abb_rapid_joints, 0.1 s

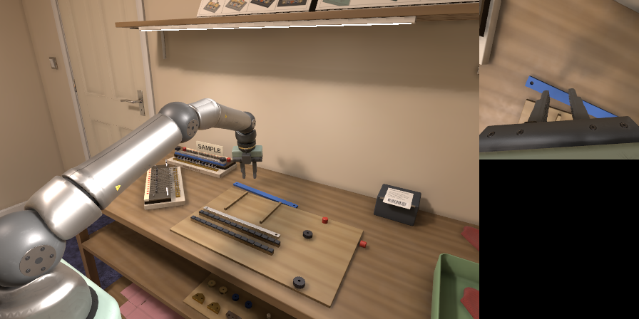R joints 0 65 9 44 -10 61 -19, 789 35 860, 17 0 -99, 43 -90 7, 32. Torso joints 486. Base. Camera -76 -494 1343, 77 51 -38, 56 -83 0
MoveAbsJ [0.4,65.3,8.9,44.2,-9.7,61.4,-19.2], vmax, fine, tool0;
g_MoveTo 31.8;
Set_torso [486.4];
Set_base [0.0,0.0,0.0];

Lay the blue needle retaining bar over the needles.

MoveAbsJ [2.5,66.2,12.5,42.7,-13.2,64.6,-40.6], vmax, fine, tool0;
g_MoveTo 28.8;
Set_base [0.0,-0.1,0.0];
